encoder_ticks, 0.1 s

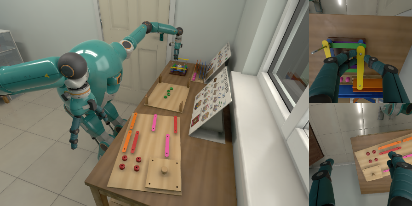R joints 116 122 -67 111 113 -104 -70, 365 -471 251, 0 0 -100, 0 100 0, 126, tips 0 -75 146, 12 74 147, -12 74 147. L joints 88 117 -85 62 -60 78 57, 347 737 118, 1 1 -100, -4 100 1, 13, tips 0 16 145, 12 -15 146, -12 -14 146. Torso joints 345. Base. Camera 726 -784 666, -30 77 -57, 93 38 3
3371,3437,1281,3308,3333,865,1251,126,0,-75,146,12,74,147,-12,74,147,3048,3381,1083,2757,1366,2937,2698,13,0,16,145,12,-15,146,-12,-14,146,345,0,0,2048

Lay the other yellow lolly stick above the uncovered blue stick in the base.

3371,3437,1281,3308,3333,865,1252,126,0,-75,146,12,74,147,-12,74,147,3043,3376,1075,2755,1374,2924,2696,0,0,8,142,12,-8,144,-12,-7,144,345,0,0,2048
